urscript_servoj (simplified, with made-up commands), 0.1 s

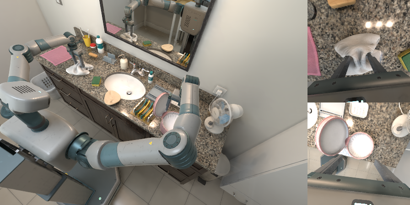R joints -15 129 14 96 127 -83 14, 509 -512 253, 0 0 -100, 0 -100 0, 128. L joints 104 51 -109 69 101 -86 16, 693 491 58, -1 0 -100, 0 -100 0, 70. Torso joints 621. Base. Camera -23 -524 984, 58 19 -80, 44 -89 10
right: servoj([-0.2598, 2.2556, 0.2509, 1.6693, 2.2238, -1.4461, 0.2365])
right: rq_move(0)
left: servoj([1.8138, 0.8888, -1.8971, 1.1979, 1.7635, -1.5040, 0.2778])
left: rq_move(115)
set_torso([0.621])
set_base([0.000, 0.000, 0.0000])

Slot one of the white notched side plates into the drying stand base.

right: servoj([-0.2589, 2.2549, 0.2504, 1.6699, 2.2234, -1.4460, 0.2366])
left: servoj([1.8553, 0.8830, -1.8816, 1.1850, 1.7708, -1.5591, 0.2730])
set_base([0.000, 0.000, 0.0001])
